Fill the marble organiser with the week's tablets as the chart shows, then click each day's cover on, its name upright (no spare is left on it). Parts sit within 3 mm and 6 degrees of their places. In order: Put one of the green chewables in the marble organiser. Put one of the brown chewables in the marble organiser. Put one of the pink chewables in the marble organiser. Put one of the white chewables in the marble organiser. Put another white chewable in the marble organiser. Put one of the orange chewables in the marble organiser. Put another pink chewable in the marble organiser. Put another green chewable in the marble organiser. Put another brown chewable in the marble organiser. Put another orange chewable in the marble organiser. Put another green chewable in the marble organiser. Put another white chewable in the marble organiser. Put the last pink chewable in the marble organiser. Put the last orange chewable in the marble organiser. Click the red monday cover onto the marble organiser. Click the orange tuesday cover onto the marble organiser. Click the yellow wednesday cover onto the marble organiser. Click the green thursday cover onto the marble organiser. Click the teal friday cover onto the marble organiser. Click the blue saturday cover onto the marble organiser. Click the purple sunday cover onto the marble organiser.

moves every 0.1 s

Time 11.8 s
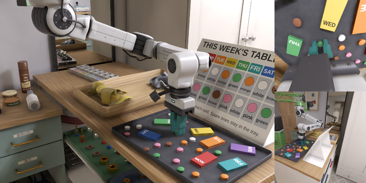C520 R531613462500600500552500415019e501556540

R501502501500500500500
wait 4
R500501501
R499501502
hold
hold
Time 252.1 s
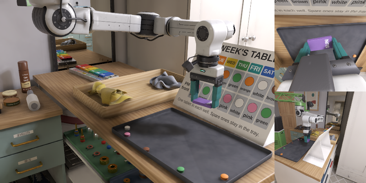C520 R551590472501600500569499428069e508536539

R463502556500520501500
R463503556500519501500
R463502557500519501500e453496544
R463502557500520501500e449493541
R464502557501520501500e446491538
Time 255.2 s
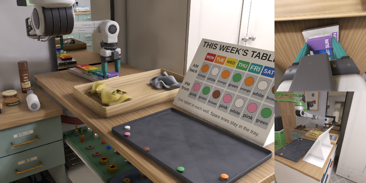C520 R464604601499600501427500432069e389542569

R501507501501500502500
R500507501
R501507500
R501507501
hold
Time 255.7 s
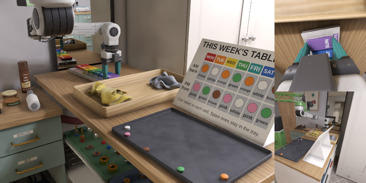C520 R464607601498600502427500432069e390543569

hold
R500506501
R500508501
R500510501
R500512501
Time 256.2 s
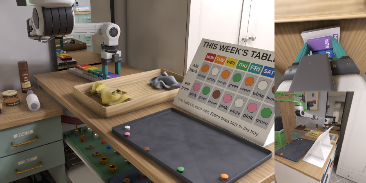C520 R464607601498600502427500432069e390543569

R501512501
hold
R500508501
R500504501
R500502501
R501501501
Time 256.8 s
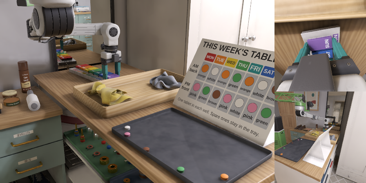C520 R464607601499600501427500432069e389544569

hold
hold
R501502502
R501504502501500501510
hold
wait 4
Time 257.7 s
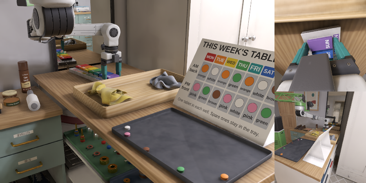C520 R464608601498600502427500432079e390544569

hold
hold
R500491500
R500478500
R499463497
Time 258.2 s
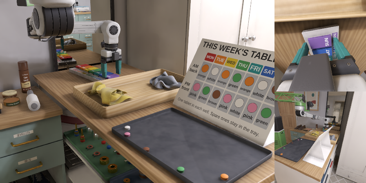C520 R464603601498600502427500432079e389541569

R499455493499500500500
R497454487e490481498
R495460482499501499500e488490495
R495475480498500499500e488497494
R495490482498500499500e487499493
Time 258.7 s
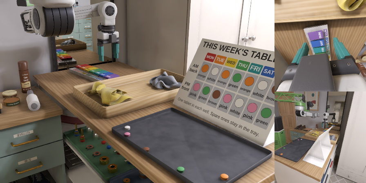C520 R461581593499600501427500432079e385535568

R497500487
R498502492
hold
hold
hold
R501502500
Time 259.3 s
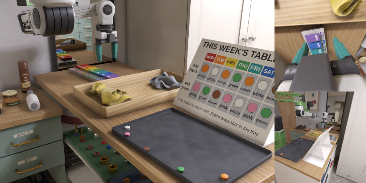C520 R460581589500600500426500432079e383536567

hold
hold
hold
hold
hold
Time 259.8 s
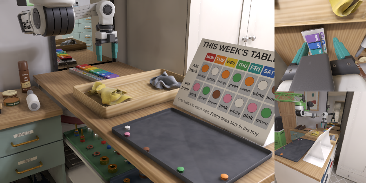C520 R460581588500600500426500432079e383536567

hold
hold
hold
hold
hold
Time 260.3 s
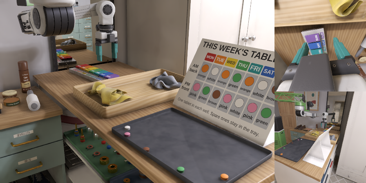C520 R460581588500600500426500432079e383536567

done
